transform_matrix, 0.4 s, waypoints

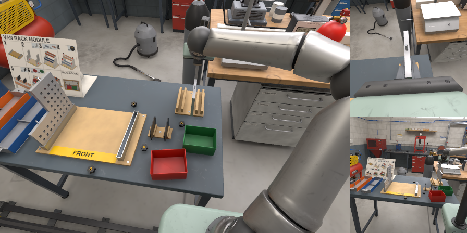R 649 156 280, 73 0 -69, 0 -100 0, 12. Base. Camera 8 161 680, 62 9 -78, 14 -99 0
matrix: 0.685 -0.004 0.728 0.649 -0.003 -1.000 -0.002 0.156 0.728 -0.001 -0.685 0.280; gripper: 0.012
base: 0.000 0.000 0.000

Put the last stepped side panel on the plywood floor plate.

matrix: 0.685 -0.003 0.728 0.533 -0.002 -1.000 -0.003 0.250 0.728 0.001 -0.685 0.291; gripper: 0.000
